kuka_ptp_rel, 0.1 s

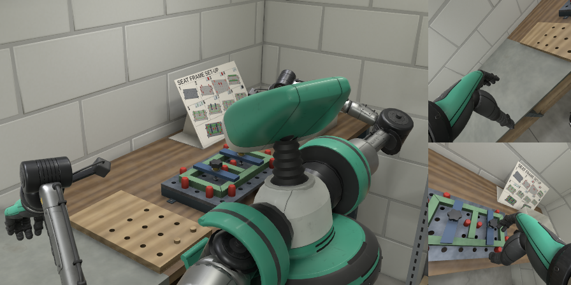R joints 81 105 -50 119 80 -78 41, 423 -470 207, 0 0 -100, 91 -41 0, 60, tips 15 9 124, 24 84 125, 6 84 126, -10 40 66, -22 39 59. L joints 124 104 -72 124 104 -90 10, 360 382 270, 0 0 -100, -97 24 0, 96, tips 15 12 123, 21 -106 124, 4 -106 125, -13 -107 122, -28 -104 102. Torso joints 205. Base. Camera -336 800 804, 55 -74 -40, -80 -60 1

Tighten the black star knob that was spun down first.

R: PTP_REL {A1 1.17, A2 1.89, A3 0.27, A4 1.51, A5 2.45, A6 -0.23, A7 -2.16}
R: GRIP(61.0)
L: PTP_REL {A1 -0.05, A2 -0.06, A3 -0.05, A4 -0.04, A5 -0.05, A6 0.05, A7 0.00}
